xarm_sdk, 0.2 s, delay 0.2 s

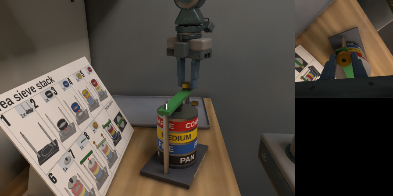R 390 -91 208, 0 0 -100, -83 56 0, 29. Base. Camera 406 553 397, 14 -93 -34, -99 -14 -3
arm.set_servo_cartesian([390.3, -90.9, 207.6, -179.9, 0.1, -124.0])
arm.set_gripper_position(226)
base.move(0.0, 0.0, 0.0)

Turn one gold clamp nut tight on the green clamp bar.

arm.set_servo_cartesian([389.4, -90.4, 207.5, -179.9, 0.1, -163.5])
arm.set_gripper_position(1)
base.move(-0.1, 0.0, 0.0)
